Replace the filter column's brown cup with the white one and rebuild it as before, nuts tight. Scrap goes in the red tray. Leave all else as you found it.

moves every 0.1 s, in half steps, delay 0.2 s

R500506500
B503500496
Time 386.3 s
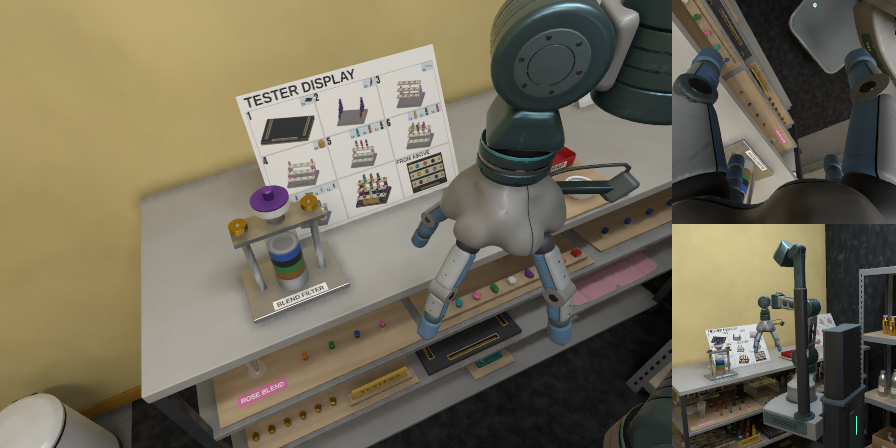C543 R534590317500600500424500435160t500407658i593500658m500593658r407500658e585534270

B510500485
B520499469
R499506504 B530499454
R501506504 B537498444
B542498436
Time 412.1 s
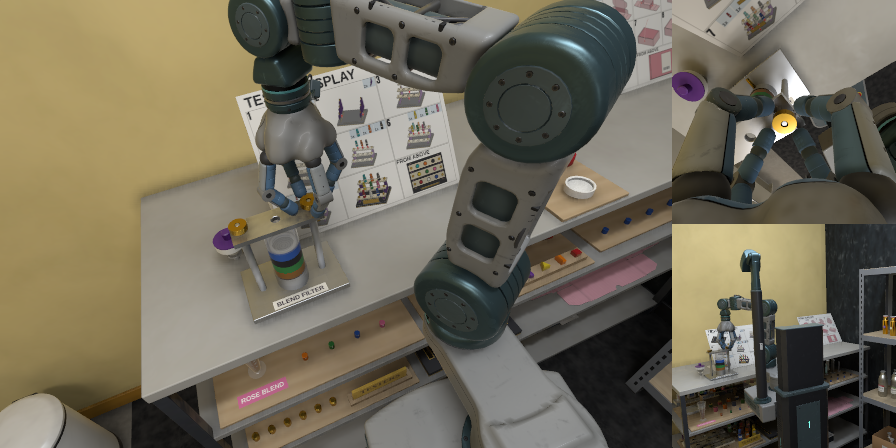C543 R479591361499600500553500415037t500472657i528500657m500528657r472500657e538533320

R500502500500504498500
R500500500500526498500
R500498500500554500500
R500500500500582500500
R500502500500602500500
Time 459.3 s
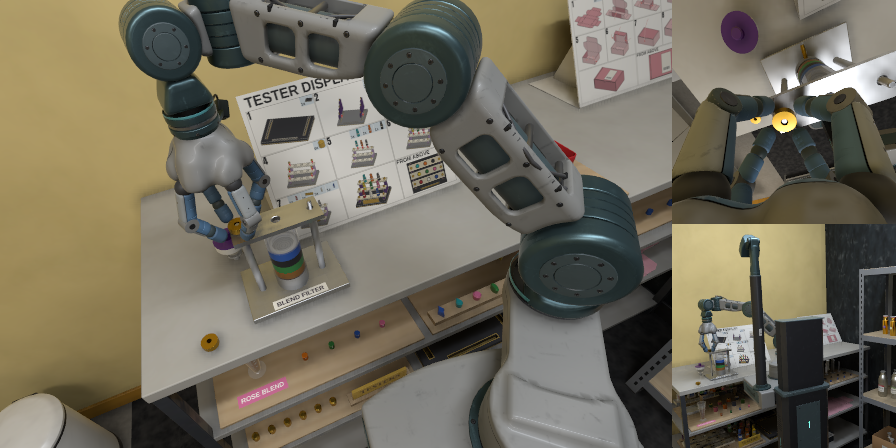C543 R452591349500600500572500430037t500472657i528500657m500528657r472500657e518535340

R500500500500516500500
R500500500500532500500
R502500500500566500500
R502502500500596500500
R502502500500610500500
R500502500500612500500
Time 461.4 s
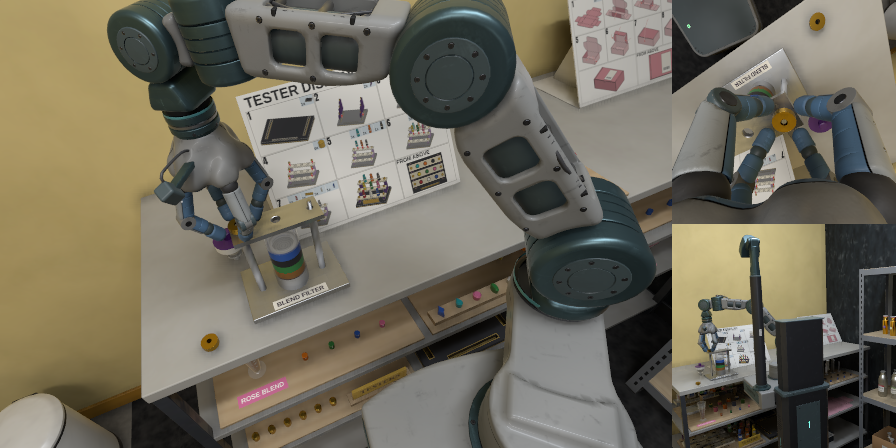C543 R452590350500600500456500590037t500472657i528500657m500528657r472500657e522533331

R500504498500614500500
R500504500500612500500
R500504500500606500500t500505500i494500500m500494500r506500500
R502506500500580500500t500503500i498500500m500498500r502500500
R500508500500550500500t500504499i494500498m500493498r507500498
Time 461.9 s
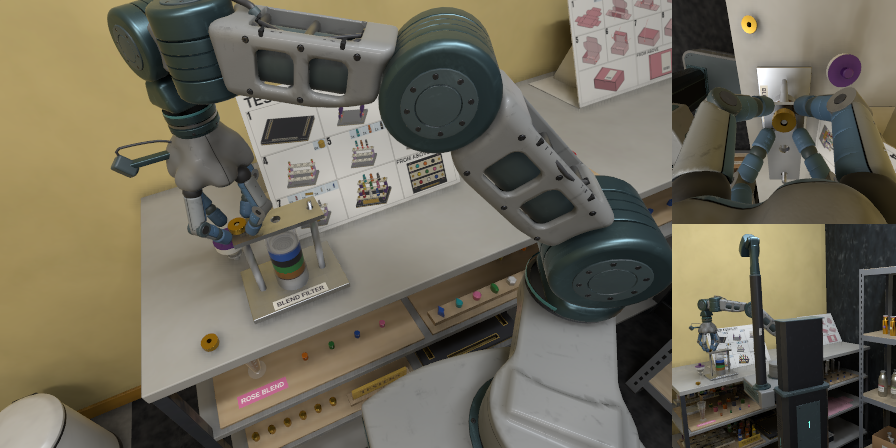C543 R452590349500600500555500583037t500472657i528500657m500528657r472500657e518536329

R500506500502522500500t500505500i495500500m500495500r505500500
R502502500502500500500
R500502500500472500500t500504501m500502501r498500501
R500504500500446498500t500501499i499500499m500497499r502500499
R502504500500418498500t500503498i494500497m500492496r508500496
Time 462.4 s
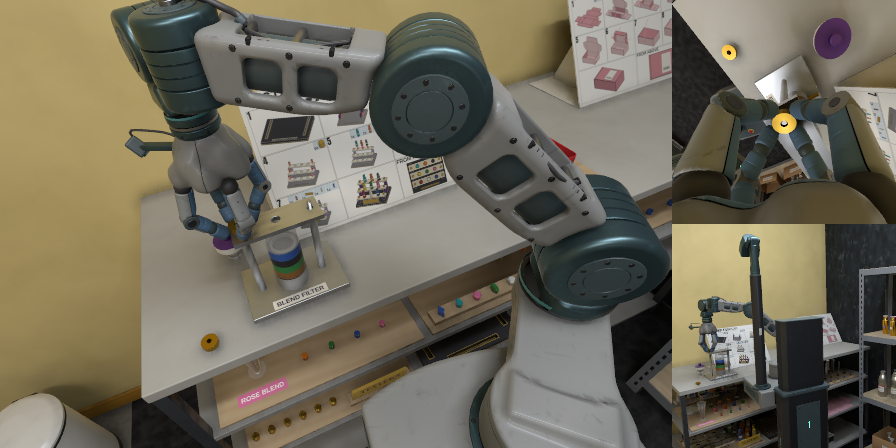C543 R452591349499600500577500564025t500479658i522500657m500523658r478500658e517536328

R502502500500398500500t500506496i490500495m500486494r512500495
R502500500500388502500t500507497i489500495m500487494
R500500500500386500500
R500500500498388500500
R500500500498388500500
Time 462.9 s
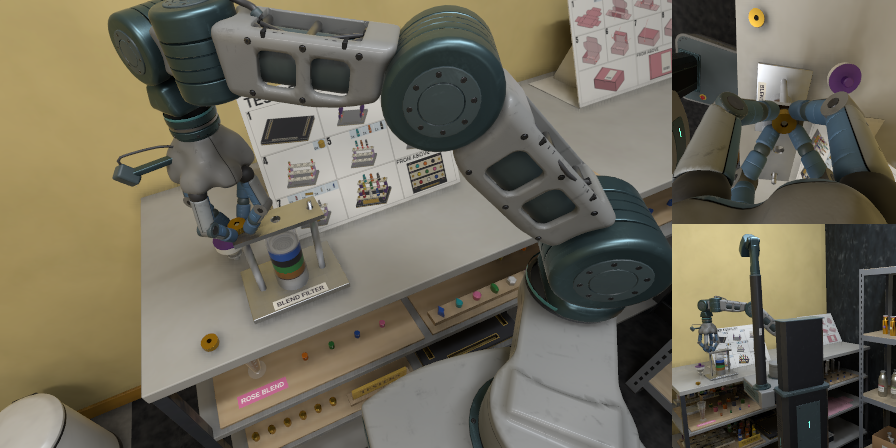C543 R452591349500600501503499600022t500480657i521500657m500521657r479500657e521534330

R500500500500388500500
R500500502500388500500
R500500500500386500500
R500500500500386500500
R500500500500388500500
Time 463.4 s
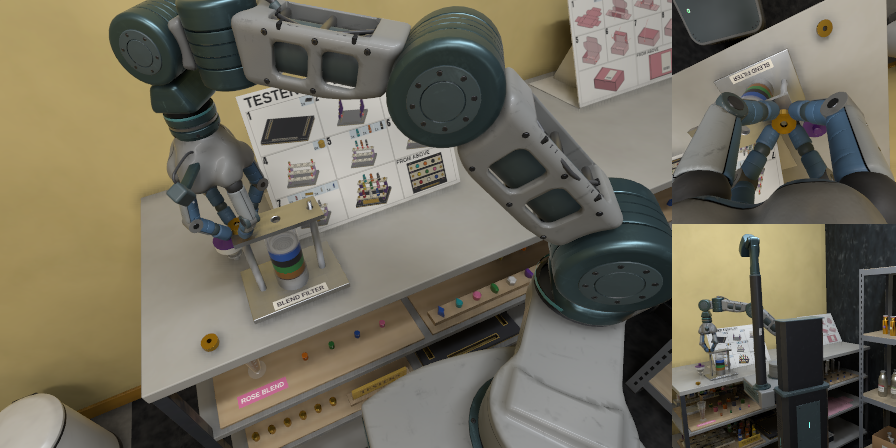C543 R452591349500600500415500553022t500480657i521500657m500521657r479500657e522536333

R500500500500388500500
R500502500498388500500
R500502500498388500500
R500500500500388500500
R500500500500386500500
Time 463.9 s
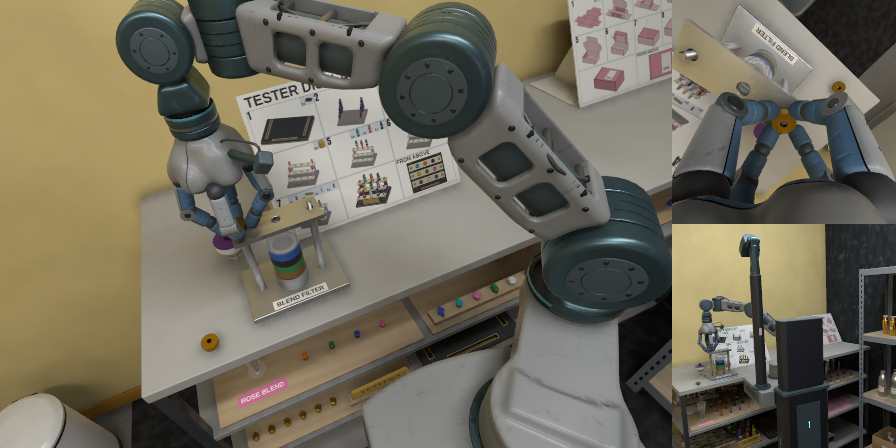C543 R453591349500600500411500454022t500480657i521500657m500521657r479500657e520536338

R500500498500386500500
R500500498500388500500
R500500498500388500500
R500502498500390500500
R500502498500408500500e490494504
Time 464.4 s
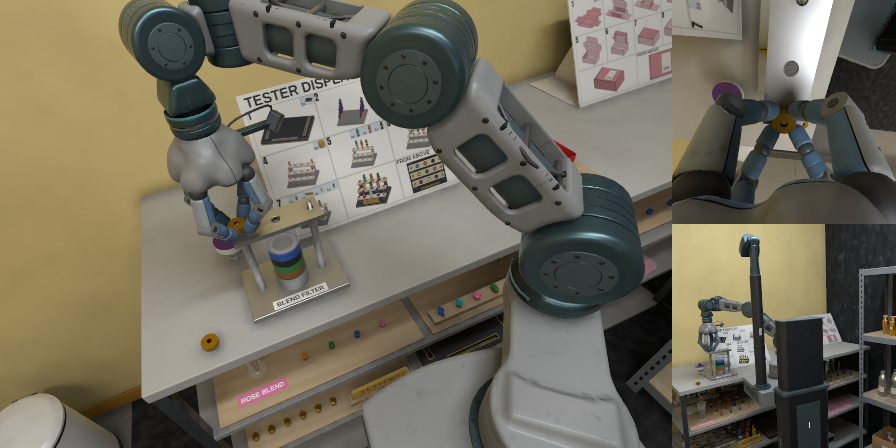C543 R452591349500600500495500400022t500480657i521500657m500521657r479500657e515536342

R500500498500430498500t500505498i493500497m500491496r507500497
R500500498500462498500t500502499i497500499m500497499r502500499e501490496
Rt500499500i501500500m500501500r499500500
Rt500497500i503500500m500503500r496500500
Rt500495500i505500500m500505500r495500500
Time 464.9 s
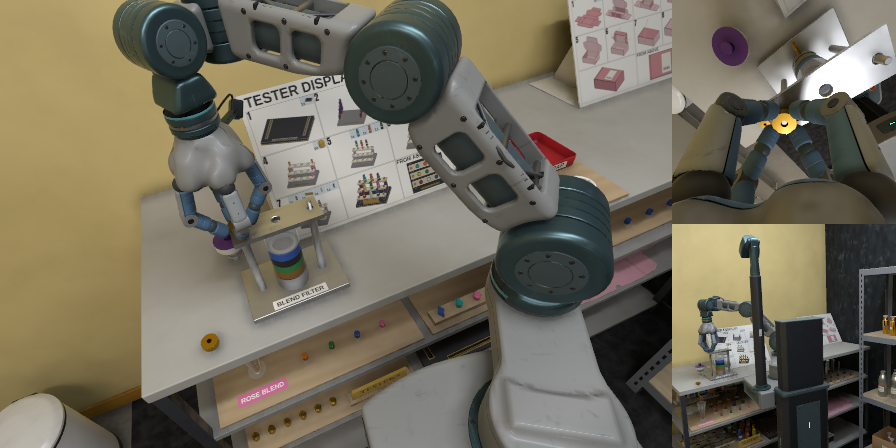C543 R452591350500600500556500417024t500479657i521500657m500522657r478500657e514535342

R500502500500500500500t500494500i506500500m500506500r495500500
Ri504500500m500504500r496500500
hold
hold
hold
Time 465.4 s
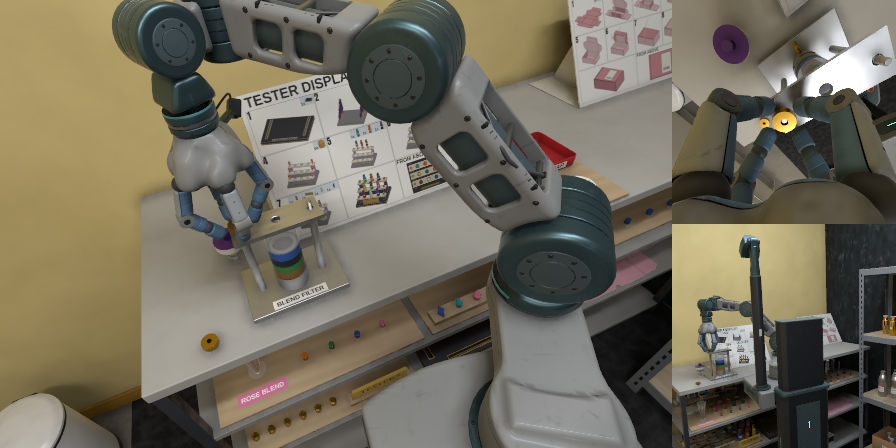C543 R452591349500600500556500417037t500472657i528500657m500528657r472500657e514535342

hold
R500502500500504500500
R500500500500516500500
R502500500500534500500
R502500500500566500500
R502502500500596500500
R500502500500610500500
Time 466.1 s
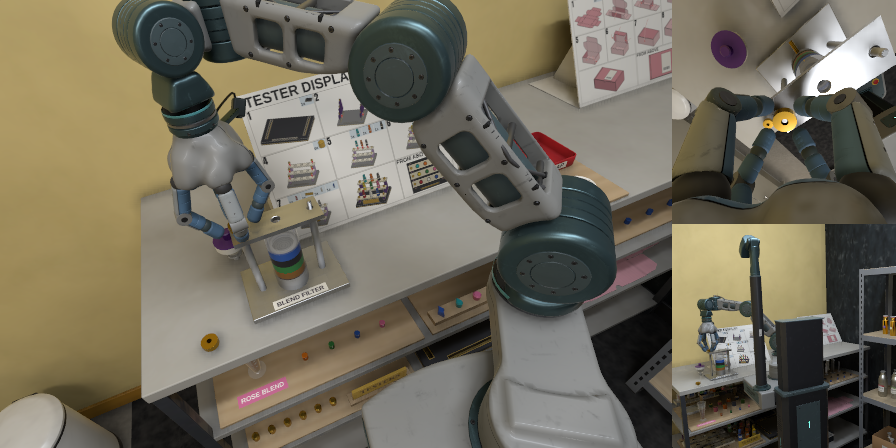C543 R452590349500600500539500408037t500472657i528500657m500528657r472500657e516534341

R500502500500612502500
R500502500500612502500
R502502500500612500500
R500504498500612500500
R500504498500612500500
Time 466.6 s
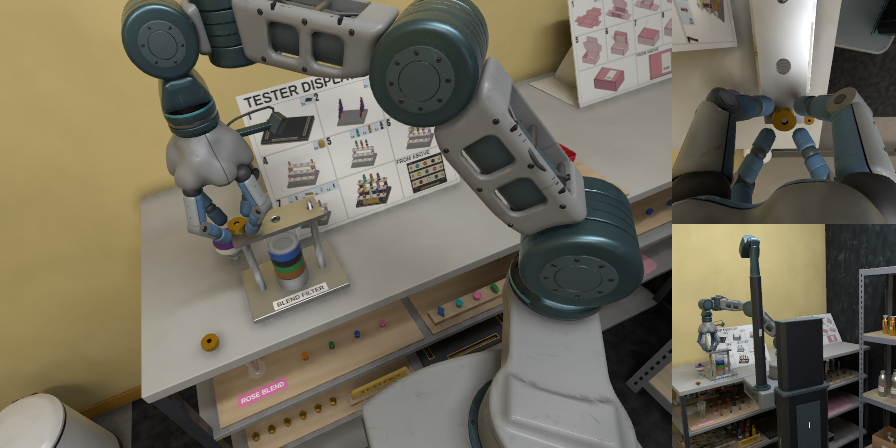C543 R452590349500600500443500418037t500471657i528500657m500528657r472500657e520534338

R502502500500612500500
R500502500500612500500
R500502500500612500500
R500500500500612500500e500504490
R500500500500612500500
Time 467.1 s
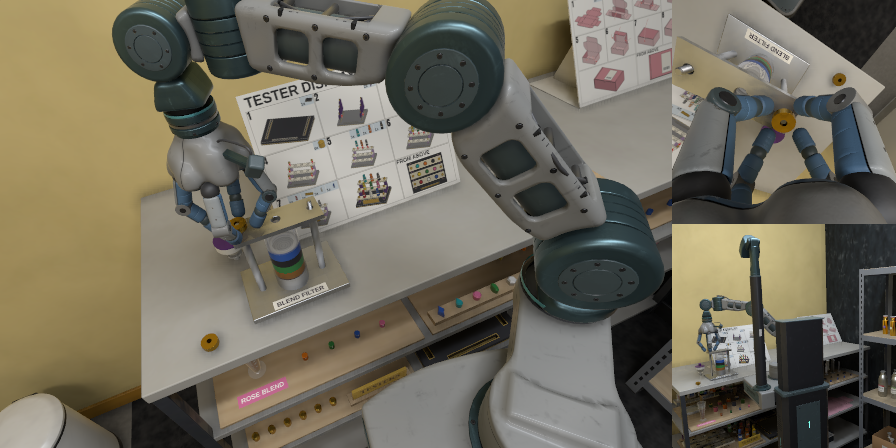C543 R452590349500600500400500508037t500471657i528500657m500528657r472500657e522533334

R500502500500614500500
R500502500500612500500e501486496
R500502500500612500500e503480504
R500502502500612500500
R500504500500614500500
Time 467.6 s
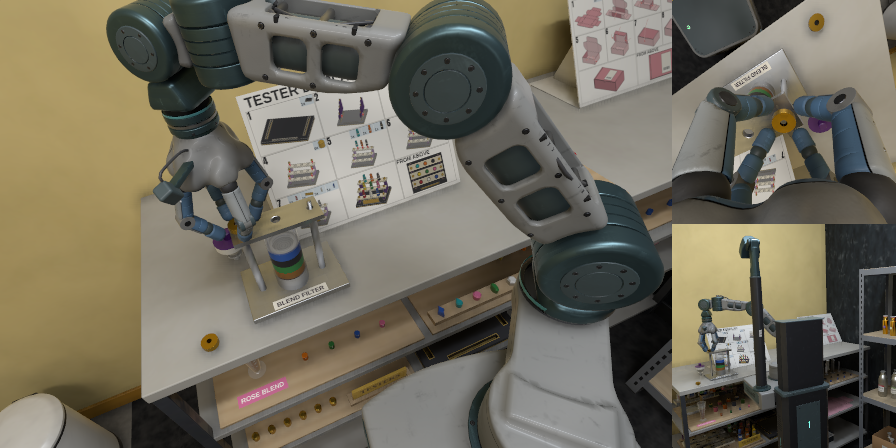C543 R452590349500600500456500590037t500471657i528500657m500528657r472500657e522532332

R500502498500614502500
R502502500500612500500
R500504500500612500500
R500506500500608500500t500506500i495500500m500494500r505500500
R502506498500580500500t500503500i499500500m500498500r502500500
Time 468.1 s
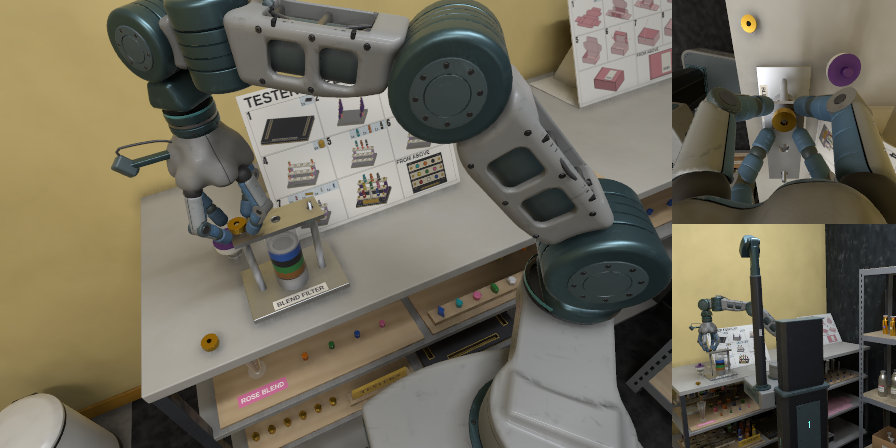C543 R452590349500600500556500583037t500471657i528500657m500528657r472500657e520535330

R502506500500548500500t500504499i494500498m500493498r506500498
R500506500500522500500t500505500i496500500m500495500r504500500
R500504500502502500500
R500502500502474500500t500504501i498500501m500502501r503500501
R500504500500446500500t500499500i496500501r504500501
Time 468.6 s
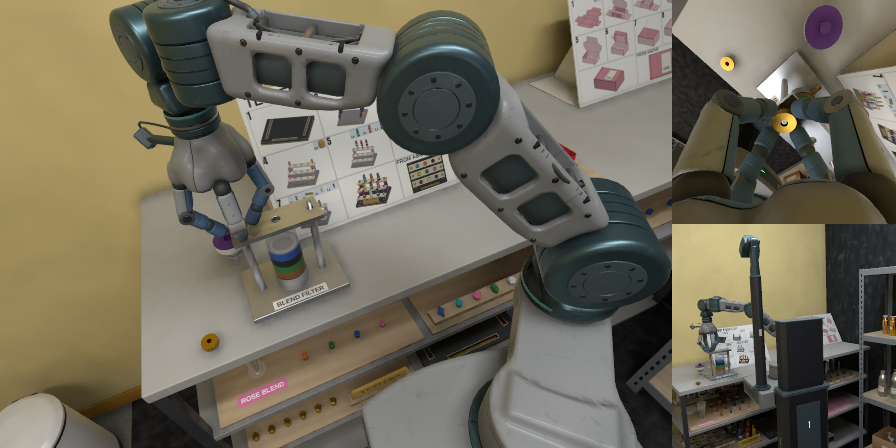C543 R452591349500600500590500543025t500478657i523500657m500522657r477500657e519535329

R500504500500418500500t500501499i499500500m500498499r501500500
R502502502500396500500t500504498i496500498m500491497r504500498
R500502500500388500500t500508497i491500495m500488496r510500495
R500502500500388500500t500509497i488500494m500487495r513500494
R500500500500386500500r512500494
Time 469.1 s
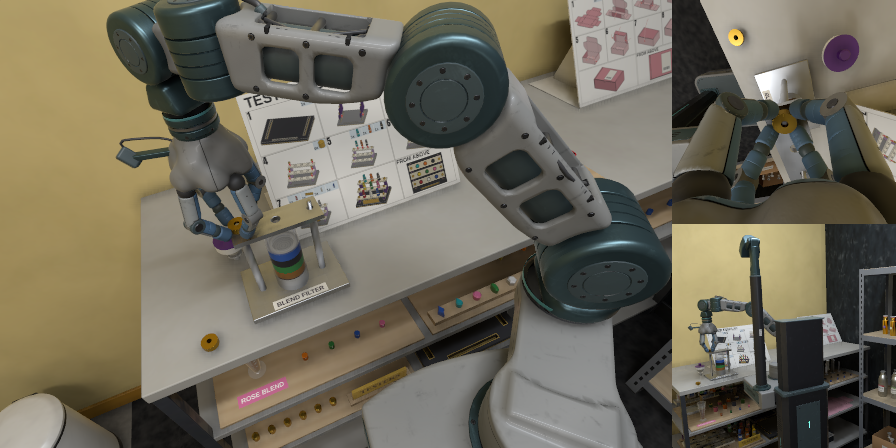C543 R452591349500600500543500590023t500479657i521500657m500522657r479500658e521534331

R500500500500386500500
R500502502500388500500t500508496e497518519
R500502502500388500500
R500502502500386500500
R498502500500388500500
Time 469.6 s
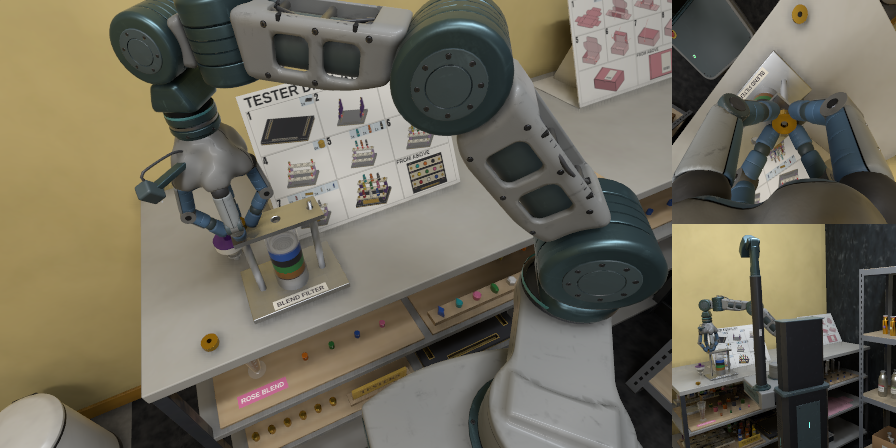C543 R452591349500600500444500583022t500480657i521500657m500521657r479500657e522536334

R498502500500388500500
R500502500500386500500
R498502500500386500500
R498502500498388500500
R498502500500388498500
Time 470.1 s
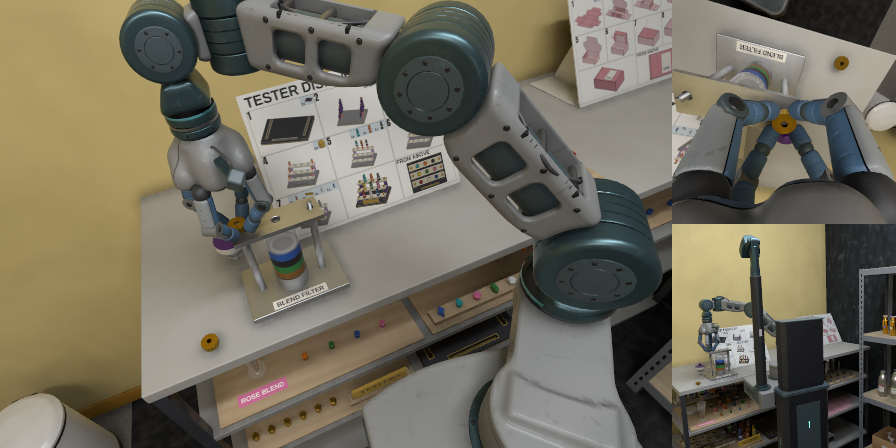C543 R453591349500600501400500493022t500480657i521500657m500521657r479500657e519536339

R498502498500386500500
R500502498500386500500
R500502498500388500500
R500502498502388500500e490498504
R500502498500390500500e498496500
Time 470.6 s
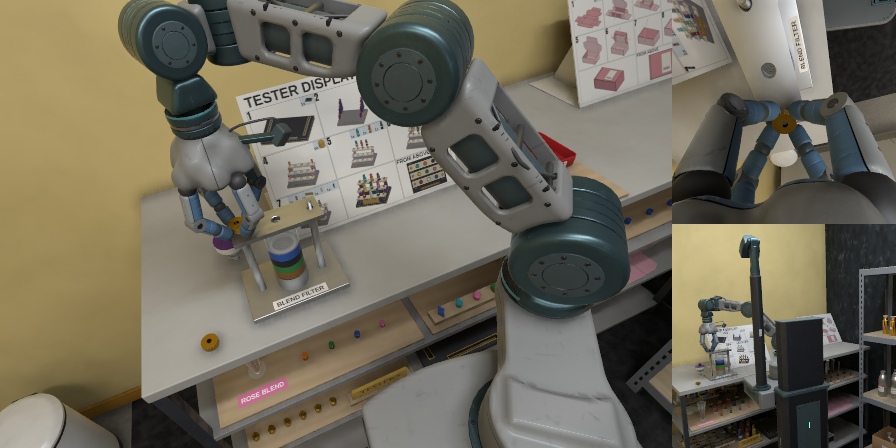C543 R453591350499600500455500411022t500480657i521500657m500521657r479500657e514536342

R500502498500408500500e504496497
R498504498500430498500
R502498498500462500500
R500496500500486500500
hold
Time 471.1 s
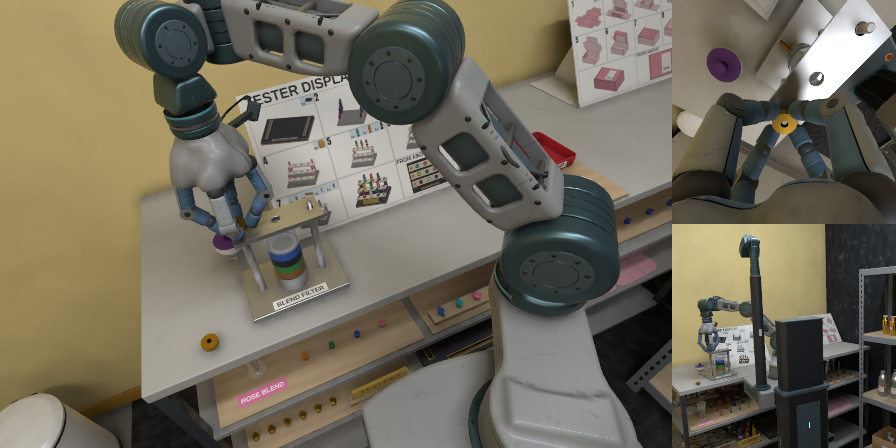C543 R452591349500600500535500406022t500480657i521500657m500521658r479500657e514535343

R500500500
Rt500507497i489499495m500488494r511499494
Ri489499495r511499494
Ri489499495r511499494
R500492500i489499495r511499495
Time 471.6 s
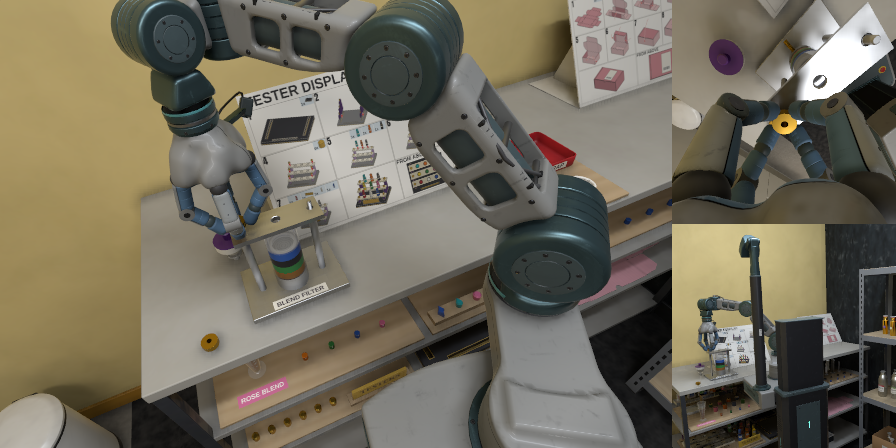C543 R452590349500600500537500407022t500480657i521500657m500521657r479500657e514534342

R500482498i489498495r511498495
R496478499500508500500i489498495r511498495
R492480499500514500500i489498495r511498495
R475490498500522500500i489498495r511498495
R457504495502530500500i489498495r511498495
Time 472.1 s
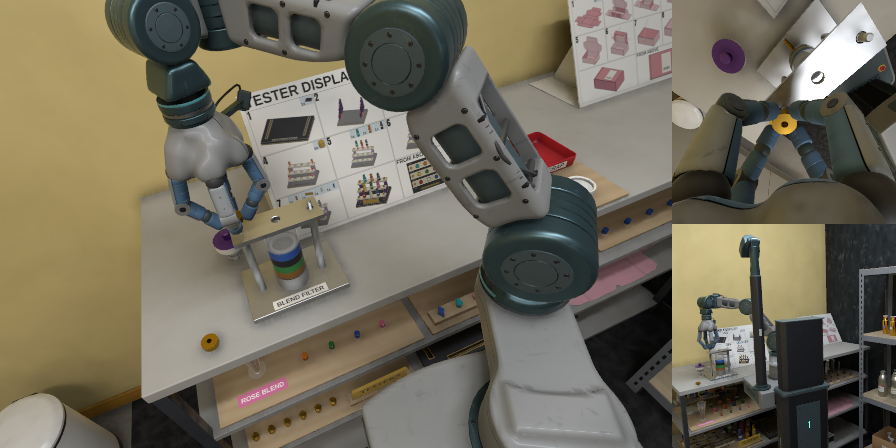C543 R452586349500600500534500406022t500480657i521500657m500521657r479500657e514530341

R440520494502534500500i489498495r511498495
R432532495500536500500i489498495r511498495
R434540495500536502500i489498495r511498495
R436544495500536502500i489498495r511498495
R444548495500536502500i489498495r511498495
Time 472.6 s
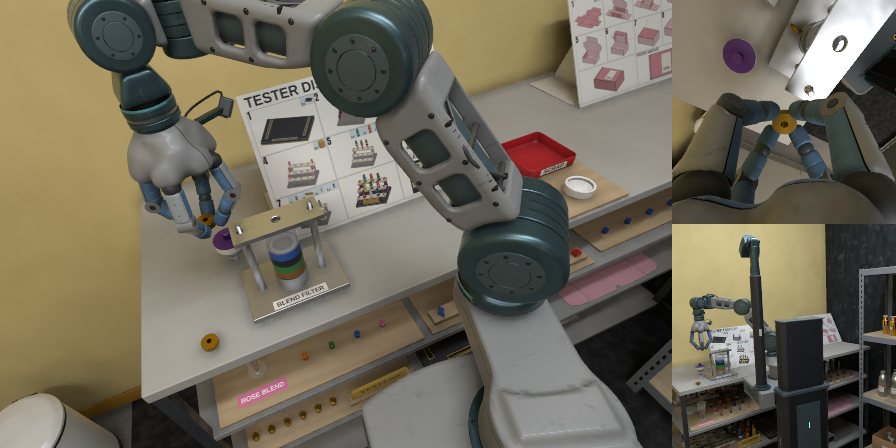C543 R438589348501600499506499400022t500480657i521500657m500521657r479500657e501534341

R449552497502536502500i489498495r511498495
R453556498502536502500i489498495m499488495r511498495
R459558497500536502500i489498495m499488495r511498495
R465562498500536502500i489498495m499488495r511498495
R469566499500536502500i489498495m499488494r511498495
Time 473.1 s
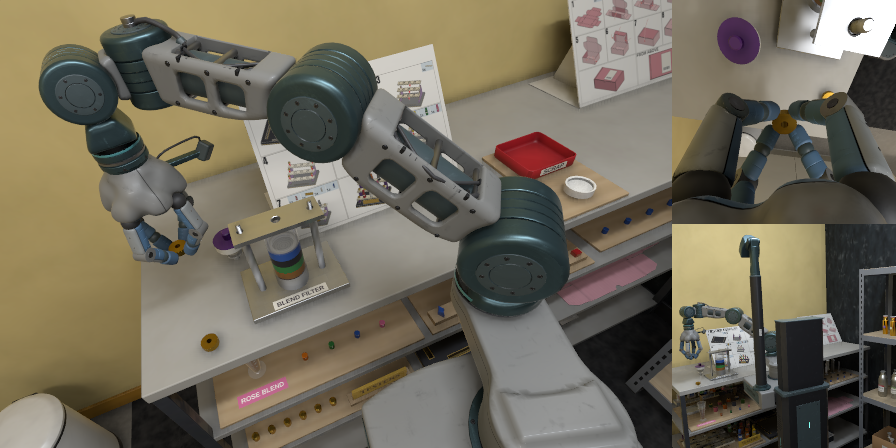C543 R424602347500600500473500404022t500480657i521500657m500521657r479500657e490548341

R475570498500536502500i489498495m499488494r511498495
R481572497500536500500i489498495m499488494r511498495
R487570498500534500500i489498495m499488495r511498495
R492568499500530502500i489498495m499488495r511498495
R496558501500522502500i489498495m499488495r511498495
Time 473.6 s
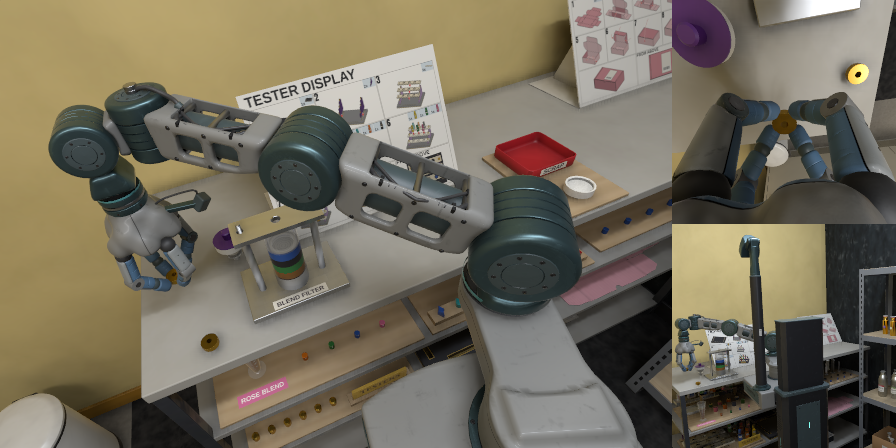C543 R417620347501600500443500418022t500480657i521500657m500521657r479500657e485566341

R500546500500514500500i489498495m499488495r511498495
R500532500i489498495m499488495r511498495
R500520500i489498495m499488495r511498495
R500510500500500502500i489498495m499488495r511498495
Ri489498495m499488495r511498495
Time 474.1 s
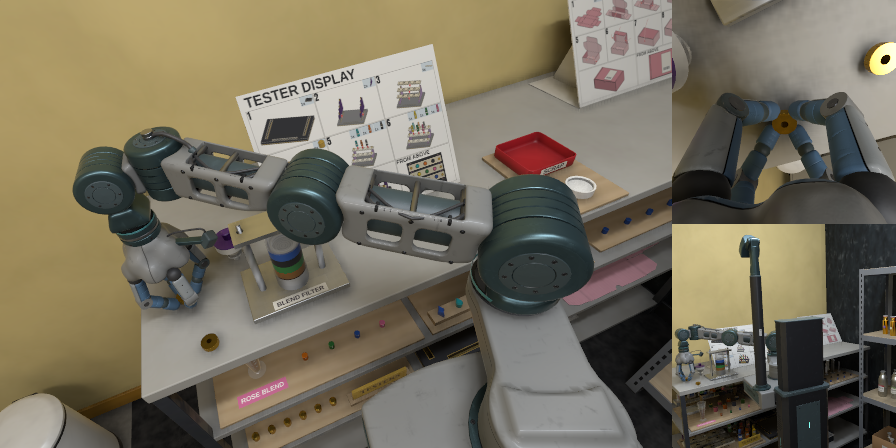C543 R416632347500600500431500427022t500480657i521500657m500521657r479500657e485577341

Ri489498495m499488495r511498495
Ri489498495m499488495r511498495
R500502500i489498495m499488495r511498495
Ri489498495m499488495r511498495
Ri489497495m499488495r511497495
Ri489497495m499488495r511497495
Rt500506498i491498496m499490496r510498496
Rt500502499i496499498m500496498r504499498
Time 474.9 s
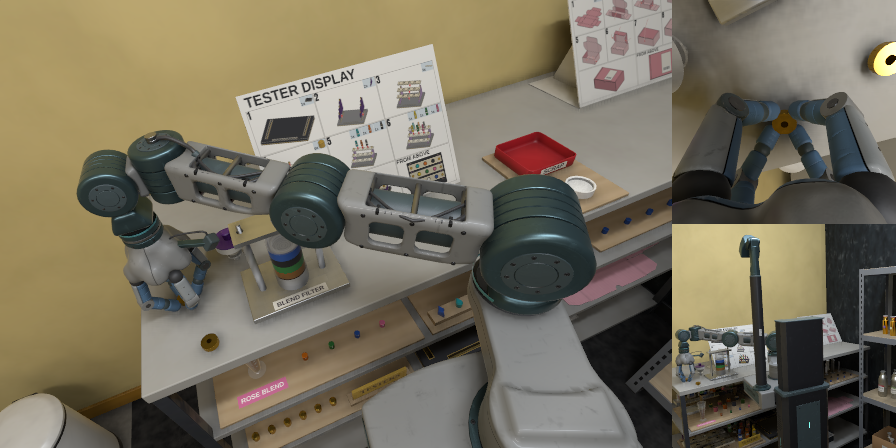C543 R416632347500600500431500427022t500480657i521500657m500521657r479500657e485577341

Rt500499500i501500500m500501500r499500500
Rt500497500i503500500m500503500r497500500
Rt500495500i505500500m500505500r496500500
Rt500490500i508500500m500509500r491500500
Rt500491500r494500500
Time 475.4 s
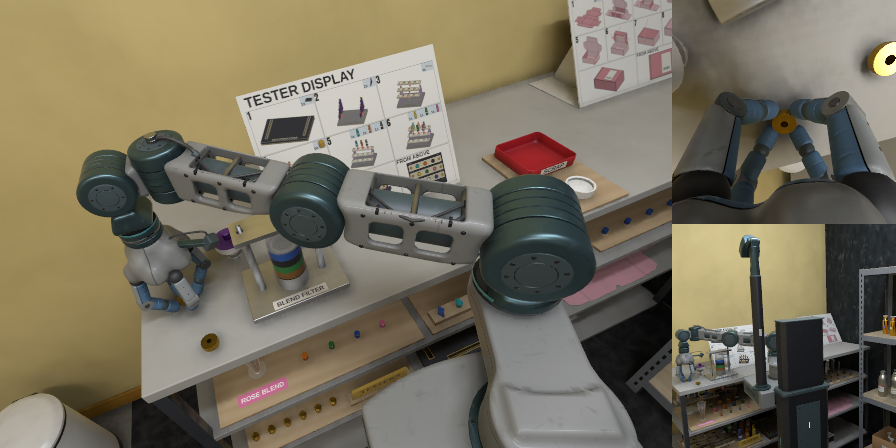C543 R416632347500600500431500427028t500477657i524500657m500524657r476500657e485577341

Rt500492500m500504500r496500500
Rt500497500
R500494500t500501500
R502480500
R502460500500506500500t500497501i505500501m500504501r495500501
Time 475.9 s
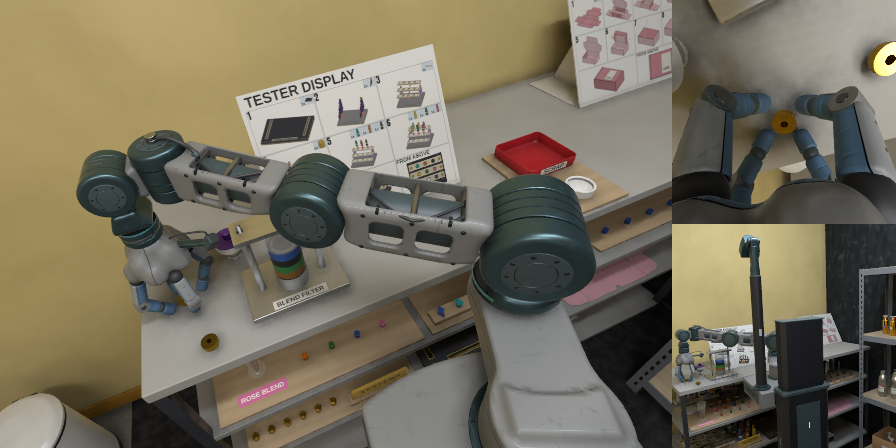C543 R416632347500600500431500427044t500468657i530500657m500531657r470500657e485576341

R502442500500516500500t500486501i515500501m500515501r485500501
R504426499500526500500t500478500i523500500m500523500r477500500
R506416501500534500500t500481499i520500499m500520499r480500499
R513414502500536500500i512500499r487500499
R517418503500536498500t500496500
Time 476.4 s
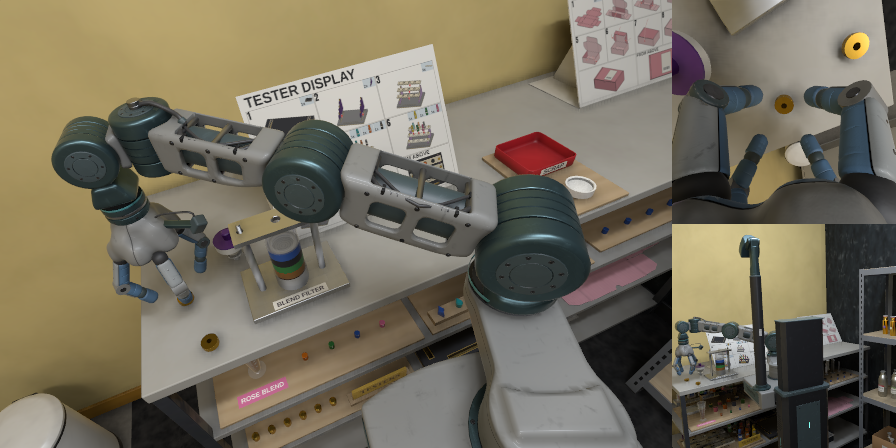C543 R417615347499600500420499440083t500448658i550500658m500550658r450500658e487560340

R523424504500538498500i502500500m500502500r498500500
R527430504500538500500
R536436506500536500500
R542444507500536500500
R550454510500538500500
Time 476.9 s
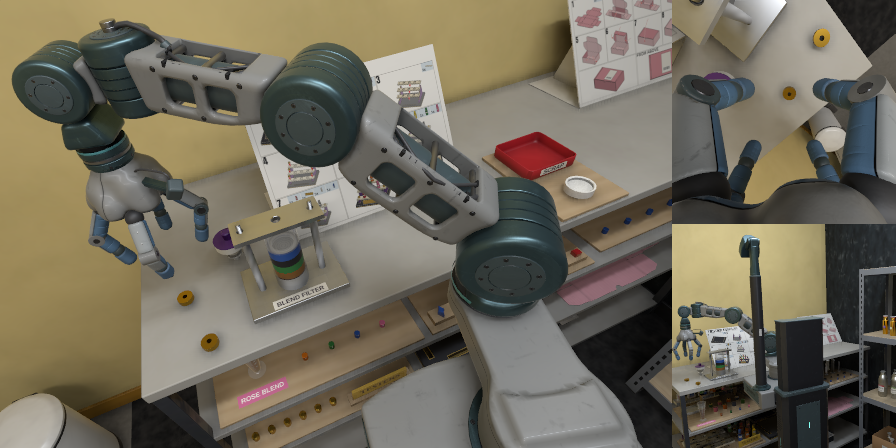C543 R424595348499600500404499471092t500444658i555500657m500555657r445500657e494539337

R559464510500538498500
R573476514500538498500
R584488514500536500500e581490500
R594496516500536500500e592490494
R598502518500536498500
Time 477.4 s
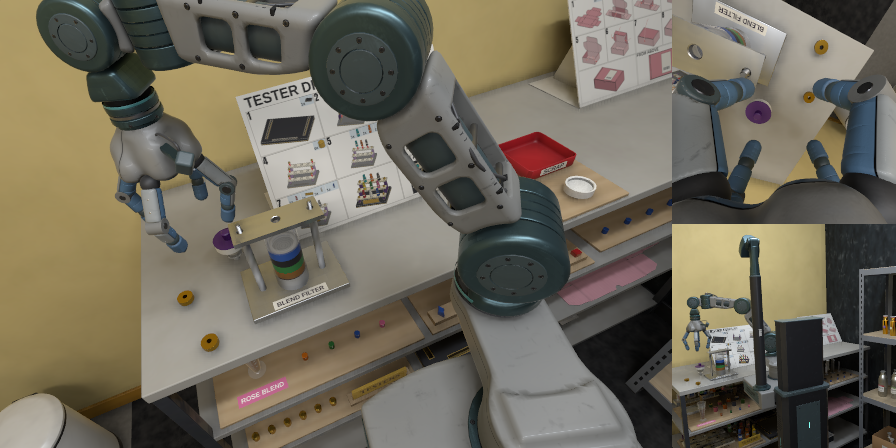C543 R440586351499600500400499505092t500444658i555500657m500555657r445500657e511530336

R591504513500534498500
R586506514500532498500
R565504511500524498500
R540502507500514500500
R519502503500508500500
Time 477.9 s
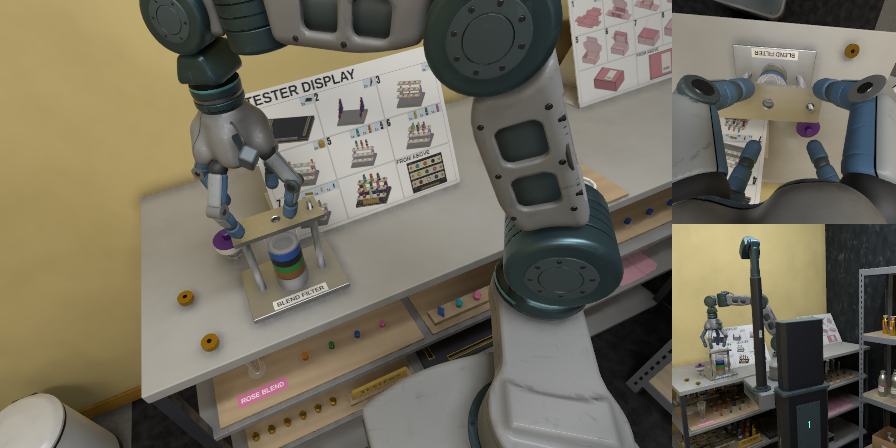C543 R463586355499600500406500534092t500444658i555500657m500555657r445500657e532524333

hold
R500502500500500498500
hold
hold
R500512502e500488500
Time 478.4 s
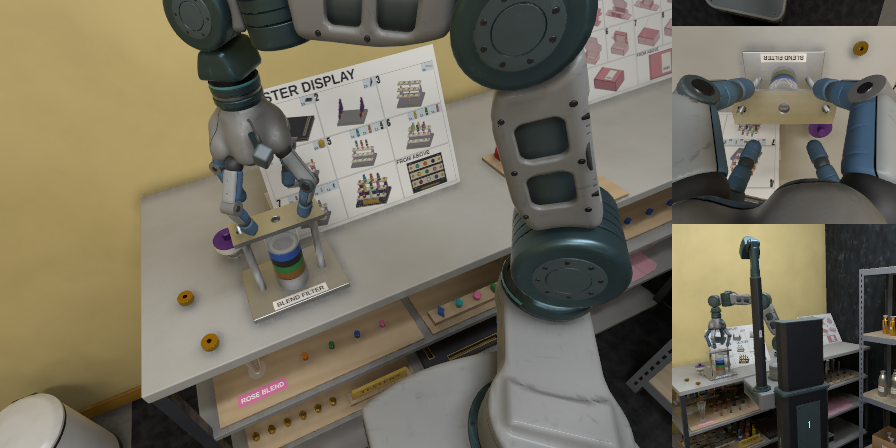C543 R466586355500600500407500538092t500444658i555500657m500555657r445500657e534524332

R500524502e500488500
R498536502e498500502
R500544500t500501500i499500500m500499500r501500500e498508500
R502538500t500504500i494500500m500494500r506500500
R500526500t500501500i499500500m500499500r501500500
